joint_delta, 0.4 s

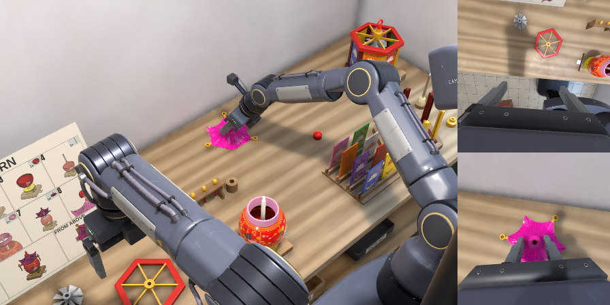R joints 9 66 7 57 -26 26 -8, 749 -211 44, 53 14 -84, 25 -97 0, 42. L joints -17 1 -20 95 -20 84 -1, 377 321 341, 0 0 -100, 0 -100 0, 110. Torso joints 531. Base. Camera -161 541 1160, 53 -44 -72, -64 -77 -1

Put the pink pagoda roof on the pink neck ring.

R500500500500500500500473 B500500500
